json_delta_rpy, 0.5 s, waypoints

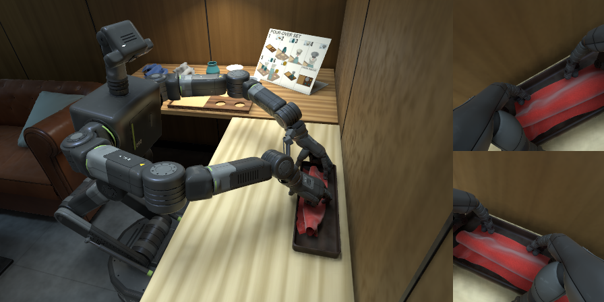R 696 -37 28, -6 36 -93, 100 3 -5, 88, tips 15 -5 125, 24 98 125, 6 98 125, -10 40 66, -22 39 60. L 697 80 26, -4 -19 -98, -100 -2 5, 88, tips 15 5 125, 24 -98 126, 7 -98 125, -10 -40 66, -22 -39 59. Base. Camera 678 -723 696, -27 76 -59, 95 29 -7

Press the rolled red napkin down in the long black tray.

{"right": {"position": {"x": 0.3, "y": -1.7, "z": -0.7}, "rotation": {"roll": -0.1, "pitch": -0.3, "yaw": -0.1}, "grip": 0.91, "thumb": {"thumb_x": 0.1, "thumb_y": 0.1, "thumb_z": 0.0}, "index": {"index_x": -0.5, "index_y": -0.8, "index_z": 0.0}, "middle": {"middle_x": -0.1, "middle_y": -0.2, "middle_z": -0.2}, "ring": {"ring_x": 0.2, "ring_y": 0.2, "ring_z": -0.1}, "little": {"little_x": 0.5, "little_y": 0.1, "little_z": -0.6}}, "left": {"position": {"x": 0.1, "y": 0.0, "z": 0.0}, "rotation": {"roll": 0.0, "pitch": 0.1, "yaw": 0.0}, "thumb": {"thumb_x": 0.1, "thumb_y": -0.1, "thumb_z": 0.0}, "index": {"index_x": -0.1, "index_y": 0.3, "index_z": 0.0}, "middle": {"middle_x": -1.0, "middle_y": -1.0, "middle_z": 0.0}, "ring": {"ring_x": -0.1, "ring_y": 0.0, "ring_z": -0.6}, "little": {"little_x": 0.5, "little_y": -0.2, "little_z": -0.2}}, "base": {"forward": 0.3, "left": 0.8, "turn_left": 0.0}}
